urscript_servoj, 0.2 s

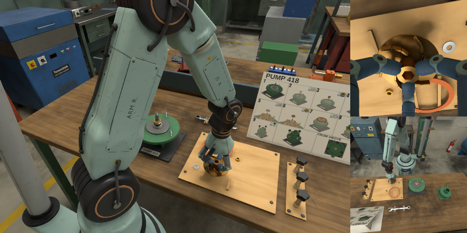R joints 29 14 131 8 28 -88, 295 -177 62, 0 0 -100, 62 78 0, 20, tips 0 -19 132, 15 9 132, -15 8 132. Torso joints 273. Base. Camera -199 -261 653, 71 35 -61, 43 -90 -2
servoj([0.5139, 0.2463, 2.2871, 0.1425, 0.4846, -1.5342])
rq_move(220)
set_thumb([0.000, -0.019, 0.132])
set_index([0.015, 0.009, 0.132])
set_middle([-0.015, 0.008, 0.132])
set_torso([0.273])
set_base([0.000, 0.000, 0.0000])

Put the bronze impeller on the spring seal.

servoj([0.4447, 0.1366, 2.2799, 0.1018, 0.5961, -1.3800])
rq_move(246)
set_thumb([0.000, -0.012, 0.128])
set_index([0.004, 0.002, 0.124])
set_middle([-0.003, 0.002, 0.123])
